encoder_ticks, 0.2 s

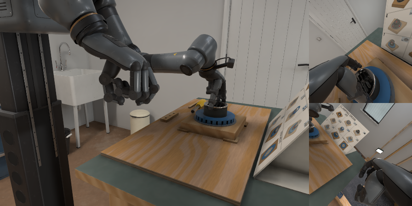R joints 81 86 -99 123 -132 41 -112, 482 -203 205, 1 0 -100, 99 16 1, 9, tips 17 29 107, 25 64 109, 6 44 75, -13 40 67. L joints 22 8 -22 79 -22 -103 101, 575 246 109, 3 1 -100, -16 -99 -1, 93, tips 17 9 123, 28 -100 126, 6 -103 125, -13 -40 67. Torso joints 858. Base. Camera 690 -535 319, -41 87 -27, 91 42 0
2964,3026,919,3447,552,2512,775,9,17,29,107,25,64,109,6,44,75,-13,40,67,2293,2138,1797,2945,1801,875,3202,93,17,9,123,28,-100,126,6,-103,125,-13,-40,67,858,0,0,2048

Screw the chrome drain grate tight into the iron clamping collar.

2964,3027,920,3450,551,2514,776,9,17,29,107,26,64,109,6,44,75,-13,40,67,2351,2084,1846,2851,1785,799,3323,94,17,9,124,29,-102,125,6,-103,125,-13,-40,66,858,0,0,2048
